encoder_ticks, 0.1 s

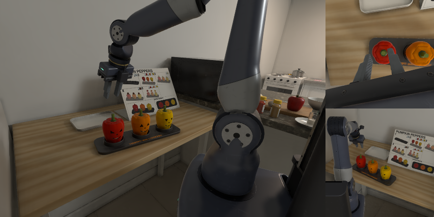R joints 4 12 98 -8 48 -162, 496 -51 1078, 37 -13 -92, -31 -95 0, 34. Torso joints 508. Base. Camera 117 431 1237, 32 -89 -33, -93 -35 5
2092,2185,3159,1960,2594,206,34,508,0,0,2048

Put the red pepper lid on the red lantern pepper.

2093,2176,3141,1964,2622,199,34,507,0,0,2048
